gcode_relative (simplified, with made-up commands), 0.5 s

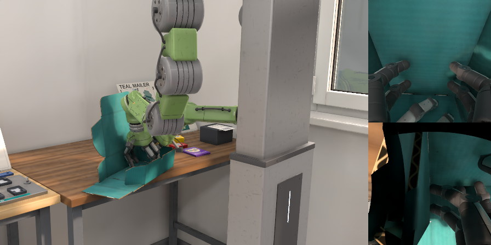R 502 -91 844, 68 21 -71, -31 95 -2, 7, tips 18 -16 145, 18 7 144, -18 6 144, -18 -16 144. L 454 -25 823, 7 -25 -97, 94 33 -1, 63, tips 18 39 146, 18 -40 147, -18 -40 147, -18 39 147. Base. Camera -719 1044 1324, 66 -73 -21, -74 -67 2

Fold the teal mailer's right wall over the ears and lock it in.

T1 G91 G1 X-0.1 Y0.2 Z-9.0 A0.7 B-1.7 C0.0 S0.0
T1 M100 (thumb) 0.9 -0.3 0.3
T2 G91 G1 X-0.3 Y0.2 Z0.2 A0.0 B0.0 C0.0 S59.2
T2 M100 (index) 0.0 1.2 0.5
